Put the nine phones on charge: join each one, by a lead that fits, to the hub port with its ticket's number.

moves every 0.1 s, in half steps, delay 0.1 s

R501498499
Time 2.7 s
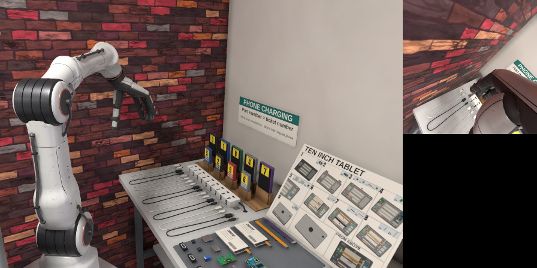C518 R431588558500600501555499584136t521485675i530648677m506649678r482650673l460647646e413539425

Ri499500500m500497500
Ri497500500m500473498r500485502l500497502
Ri494500500m501438479r501441491l502469509
Ri493500499m502424446r502417458l509424494
Rm503446440r503431425l510415454
Rm502478458r502470436l506447436
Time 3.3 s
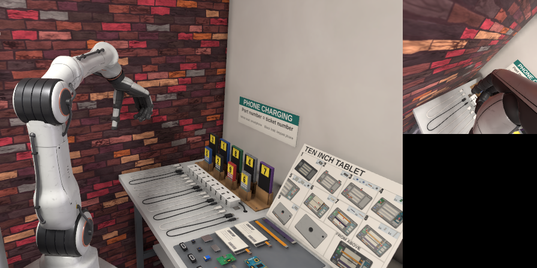C518 R431588558500600501555499584103t521484675i523645677m507572639r484572645l467586649e413539425

Rm501496484l501486452
Rm500499491r501500492l500501482
Ri500501500m500500494r501500497l501502492
R500496497t500506501i500496500
R500490497t500511501i500490500
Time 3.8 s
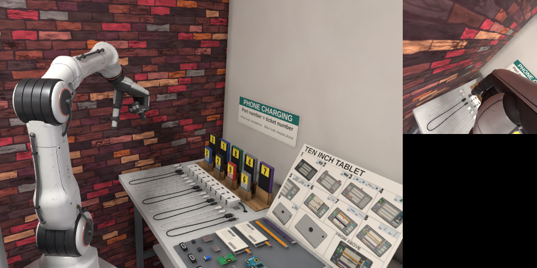C518 R431588558500600501555499584097t521485675i522643678m509562606r486557595l470555587e413539425

R501490499t500513501i500488500
R501494499t500513500i500489500
Rt500512500i500488500
Rt500512500i500488500
Rt500513500i500489500
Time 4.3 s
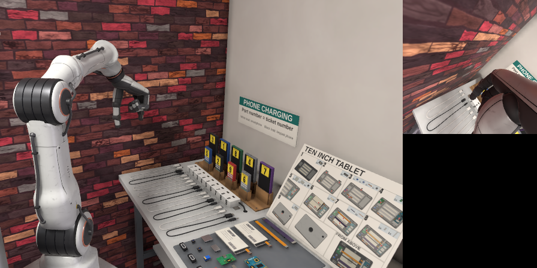C518 R431586558500600501555499584066t522505677i522623678m509562606r486557594l470555585e413539425

Rt500512500i500488494
Rt500510499i500488488
R501498496t500509493i501488480
Rt500510486i501490485
Rt500507486i502490492
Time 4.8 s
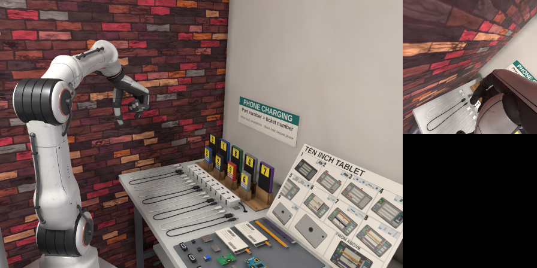C518 R431586558500600501555499584037t522524672i523602661m509562606r486557594l470555585e413539425

Ri502490498
Rt501506491i501490500
Rt502511493i501489500
R501498499t502510495i500495500
R501492499t502508498i501495499e500494500
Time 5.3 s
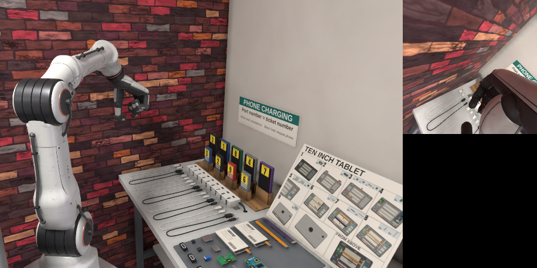C518 R431586558500600501555499584016t523537655i525587657m509562606r486557594l470555585e413539425

R503482497t501507500e500482500
R503468497t500509500e500470500
R501458499t500500499i500496498m500500499r500500499l500500499e500462500
R500450497t501509495i502488494m500500496r500501497l500500497e500458500
R500448497t500502500i500501500m500501500r499500500l500500499e500458500
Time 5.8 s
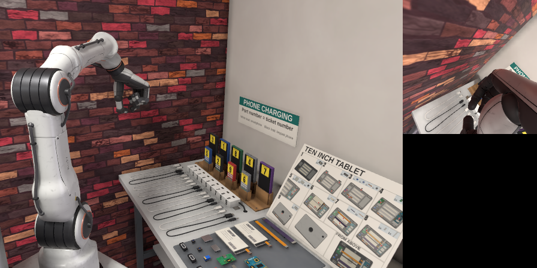C518 R431579558500600501555499584005t524545654i526582655m509561605r486557593l470555585e413533425

R501452499t500500501i499503502m500500502l500500501e500458500
R501458499t500507499i500497499m500500499r500500499l501500499e500458500
R501458499t499501501i499502501m500500501r500500501l501500501e500458500
R501456499t500500501e500458500
R501458499l500500501e500458500
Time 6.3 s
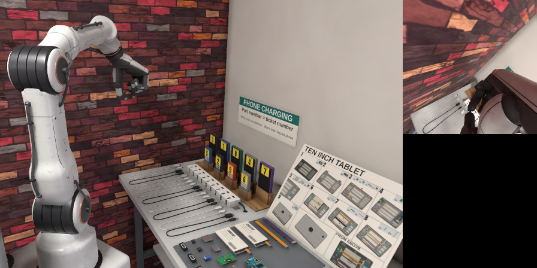C518 R431565558500600501555499584000t524551654i526582656m509562605r486557594l470555585e413520425

R501458499e500458500
R500458497e500458500
R500456497e500458500
R500456497e500458500
R501460499e500460500
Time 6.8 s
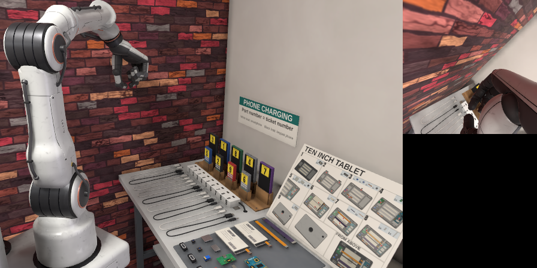C518 R431555558500600501555499584002t525550654i525583656m509562606r486557594l470555585e413510425

R501460499i501501500m499500500e500460500
R501462499e500460500
R503468497e500460497
R503480497i499500500m501500500e500470497
hold
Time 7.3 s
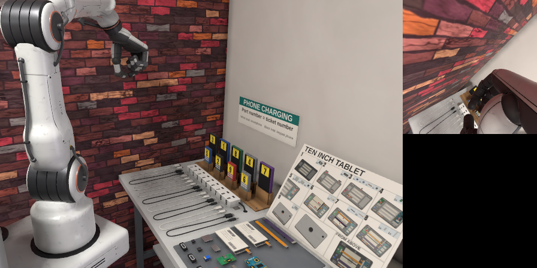C518 R431545558500600501555499584002t525549654i527584656m508562606r486557594l470555585e413499425

hold
R500498497
hold
hold
B500501498
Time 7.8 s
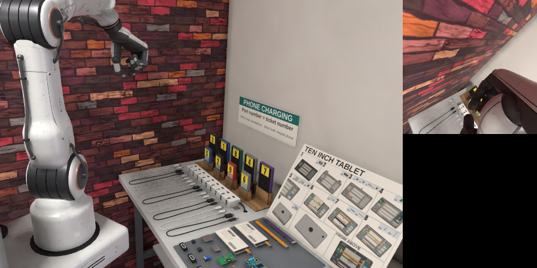C518 R431545558500600501555499584002t525549654i525584656m509562606r486557594l470555585e413498425

B497507490
B494518476
B490529461
B488539448
B486546440
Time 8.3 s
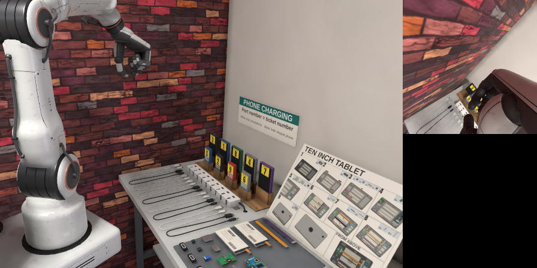C518 R434545557500600501562499579002t525549654i525584656m509562606r486557594l470555585e407498426

B484551432
B484552429
B484553428
B485550433
B487545440
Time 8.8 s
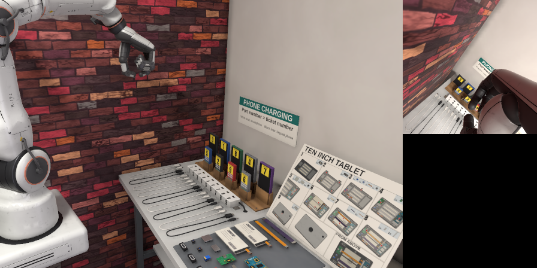C518 R441545555500600501580499560002t525549654i525584656m509562606r486557594l470555585e382498435

B489536451
B491527463
B494516477
hold
hold
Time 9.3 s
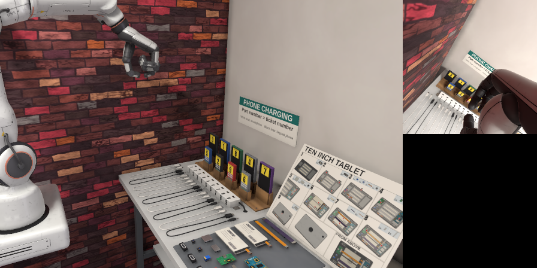C518 R445545554500600501588499548002t525549654i525584656m509562606r486557594l470555585e368498444

hold
hold
hold
hold
hold
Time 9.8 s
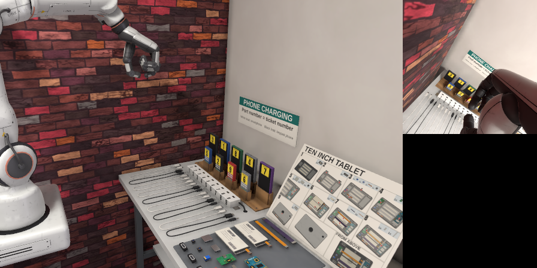C518 R445545554500600501588499548002t525549654i525584656m509562606r486557594l470555585e368498445

hold
R501500498
R497502501502500501500
R497504503503498503500
R496506505503498505500
R497510510504498506500
R494512513506496506500
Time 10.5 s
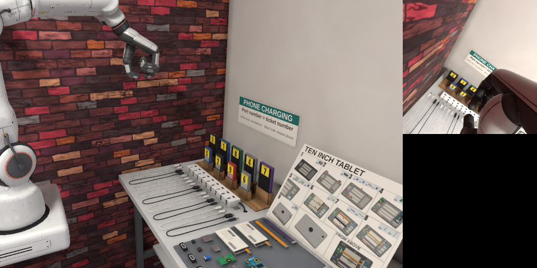C518 R444546555498600502587501549002t525549654i525584656m509562606r486557594l470555585e368498445

R493512515506496506500
R492514518508496507500
R491518520510496509500
R491518520511496510500
R493516523513496511500
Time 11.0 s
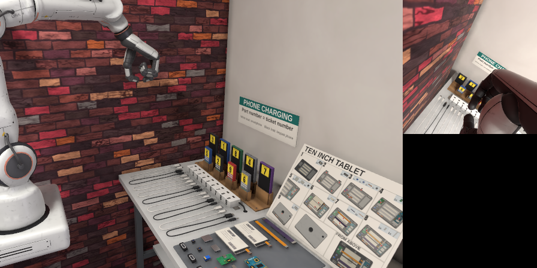C518 R442551561490599509585504553002t525549654i525584656m509562606r486557594l470555585e369498446

R491516527515496513500
R493516529517498514500
R496516530519500513500
R499514529519500513500
R499510529521502513500
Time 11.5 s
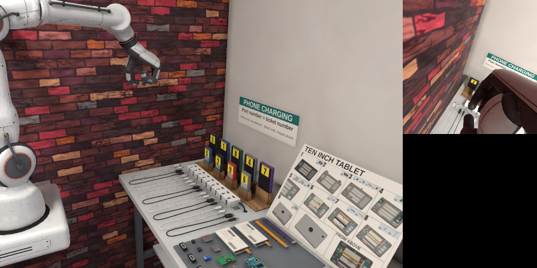C518 R440555570478595522583506556002t525549654i525584656m509562606r486557594l470555585e370498448

R503508530523504514500
R509508530523506514500
R515506530525508513500
R520504528527510513500
R526502523527514513500
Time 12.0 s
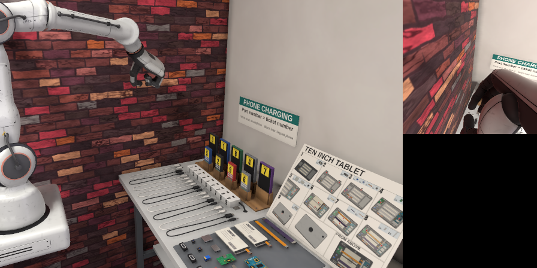C518 R441557580468585542584505553002t525549654i525584656m509562606r486557594l470555585e372498451

R533502521525518513500
R541502516525520513500
R549502512526522511500
R558502504526526511500
R562506497524528510500
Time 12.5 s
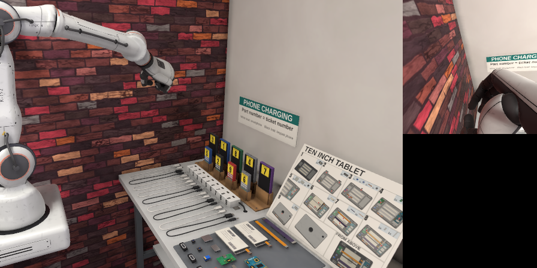C518 R452557587468569565592505540002t525549654i525584656m509562606r486557594l470555585e374498454

R569508489522530511500
R573512482520534511500
R579518471518536510500
R579524463516538509500
R580528455513540511500
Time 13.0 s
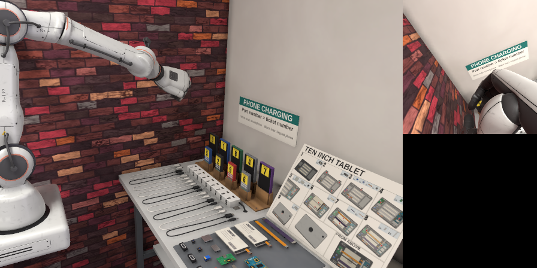C518 R473560584484553584599510513002t525549654i525584656m509562606r486557594l470555585e378498456

R579536446511540512500
R577542437509542511500
R574548429506542513500
R567552425504542512500
R561562417502542513500
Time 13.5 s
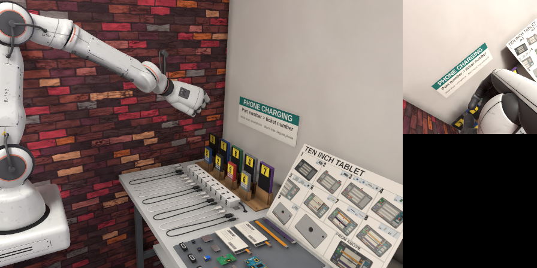C518 R497572566513544589594523474002t525549654i525584656m509562606r486557594l470555585e382499458

R558570414498542514500
R555582409493542515500
R554596406484542516500
R551606409479538514500
R543604419475530513500
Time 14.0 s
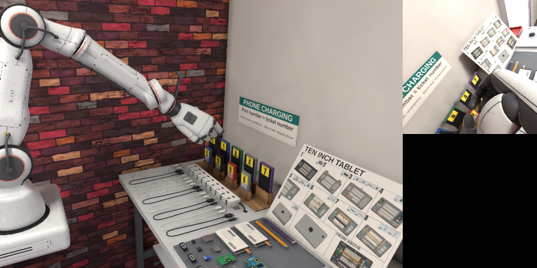C518 R513593544536553577576531443002t525549654i525584656m509562606r486557594l470555585e387500461

R536594428473526512500
R527584435472522510500
R518580439473518510500
R513574441475516511500
R510568444478516510500
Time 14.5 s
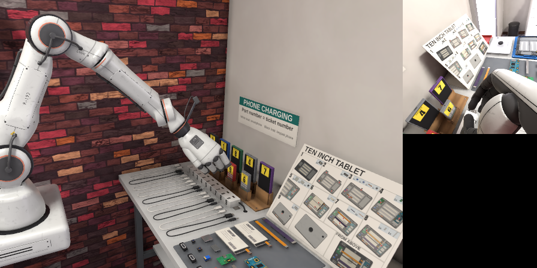C518 R521618524543572554560523423002t525549654i525584656m509562606r486557594l470555585e400505468

R504560449478514510500
R500556454480512510500
R497550457482510509500
R497544459485508508500
R493538462485508508500
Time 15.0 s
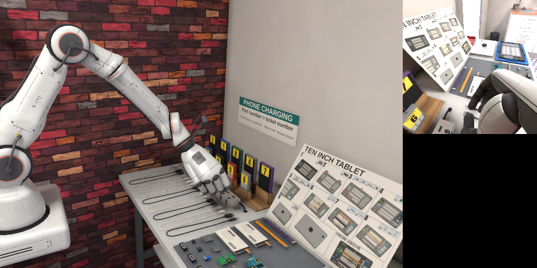C518 R522636509540585534548512413002t525549654i525584656m509562606r486557594l470555585e411511474

R494532468487508508500
R495526475489506507500
R496520480492504506500
R495516484494504504500
R496510488
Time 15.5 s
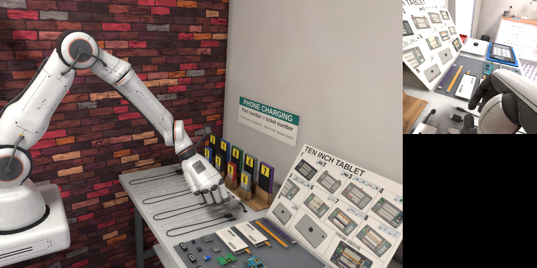C518 R521644503536590525543507410002t525549654i525584656m509562606r486557594l470555585e415515476

R496504492497500501500
R497500497498500499500
hold
hold
hold
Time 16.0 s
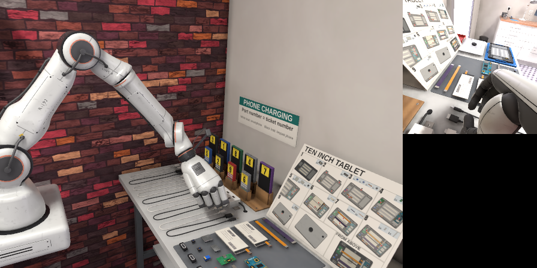C518 R520645502536590523543506410002t525549654i525584656m509562606r486557594l470555585e416515477

R511548504
R522594509500502500500
R518594508
R507554504t500502500i500498500
R498524499t500505500i501496500
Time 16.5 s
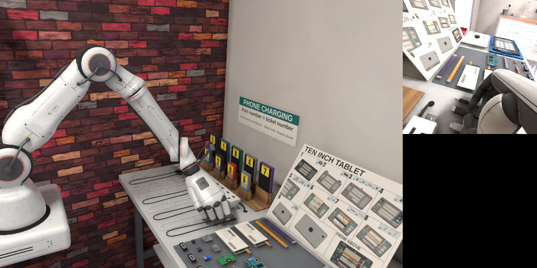C518 R524661503536591523542506409002t525550654i525584656m509562606r486557594l470555585e425525483

Ri501496500
Ri500496501
Rt500503500i500496500
Ri500496500
Rt500503500i501495500
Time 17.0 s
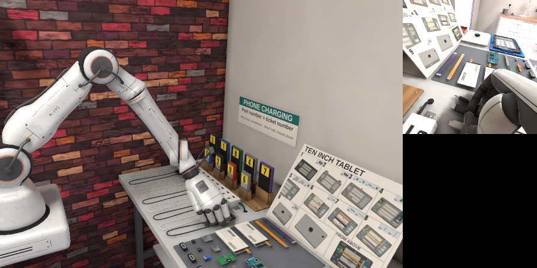C518 R524662503536590523542506409000t525556654i526577656m509562606r486557594l470555585e426526483

Rt499503500i500496500
Rt500499500i500499500
Rt501505497i501495497m500500498r500501498l501500498
Rt501510495i502491495m500499495r500500496l501500496
Rt501513494i502488494r500500496l501501496
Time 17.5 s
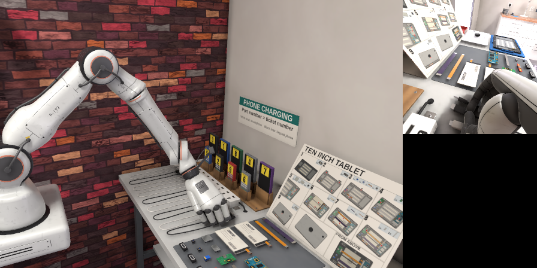C518 R524662503536590523542506409000t525556655i527575656m509562604r486557593l470555583e426526483

R501498498m500500495r500500496l501501496
R501490498m500500495r500500496l501501496
R498480499r500501496
R498466499t502510495i502492495m500500496r500501496l500501497
R501458498t501507497i501494497m500500496r500501496l500501497
